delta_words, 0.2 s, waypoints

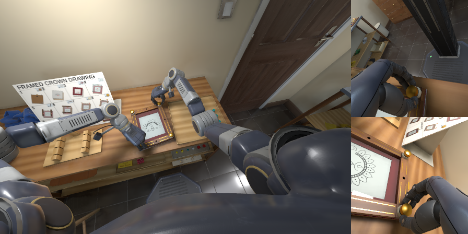R -110 610 499, -1 100 0, -100 -1 -2, 20, tips 16 28 125, 24 63 126, 6 62 125, -10 40 66, -21 39 60. L -196 611 209, 1 100 0, -82 1 57, 19, tips 14 -31 124, 24 -65 126, 6 -65 124, -10 -43 56, -22 -42 51. Base. Head -13 57. Camera 1466, 0 84 54, 100 0 0

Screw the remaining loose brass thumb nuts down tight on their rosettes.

R left 1 near 2 cw 20 close 15t500510498i499497499m500498499r500500498l500501498 L left 2 up 1 near 2 ccw 21 open 2t500501500i500498500m500498500r500500500l501501500 B500500500 E500500
